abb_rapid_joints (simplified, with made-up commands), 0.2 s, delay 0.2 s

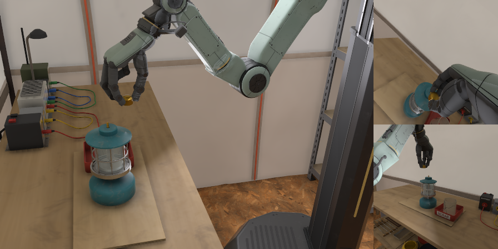R joints -27 27 113 0 -104 0, 598 285 303, -1 0 -100, 89 46 -1, 19, tips 20 37 148, 31 75 150, 8 76 150, -14 51 68. Torso joints 655. Base. Camera 407 1183 698, 4 -89 -46, -100 -6 2
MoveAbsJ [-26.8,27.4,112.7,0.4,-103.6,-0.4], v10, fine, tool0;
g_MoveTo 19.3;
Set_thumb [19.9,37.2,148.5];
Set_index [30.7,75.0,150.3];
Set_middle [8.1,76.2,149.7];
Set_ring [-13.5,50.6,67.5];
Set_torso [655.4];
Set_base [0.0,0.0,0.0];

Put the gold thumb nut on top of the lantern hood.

MoveAbsJ [-25.7,30.8,101.5,1.0,-95.4,-1.2], v300, fine, tool0;
g_MoveTo 4.6;
Set_thumb [20.6,47.4,145.9];
Set_index [29.9,70.2,149.0];
Set_middle [8.0,72.2,148.5];
Set_ring [-13.5,50.7,67.5];
Set_base [-0.1,0.0,0.0];
